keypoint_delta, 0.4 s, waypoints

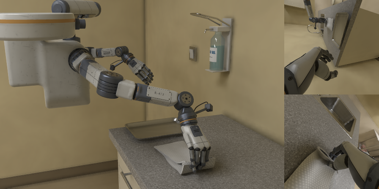R 183 504 954, -8 100 4, 43 7 -90, 6, tips 18 33 126, 21 54 124, 4 54 125, -12 50 119, -28 88 110. L 21 363 1644, 66 74 12, -18 0 98, 41, tips 15 -19 124, 21 -75 125, 4 -75 126, -12 -75 122, -27 -77 109. Camera 532, 0 26 97, 100 1 0

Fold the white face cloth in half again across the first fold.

R491448511511500496506499506t501509498i500496499m499500500r500500500l500501500 L500500500501500496499500504t500501500i500499500m500500500l500500500
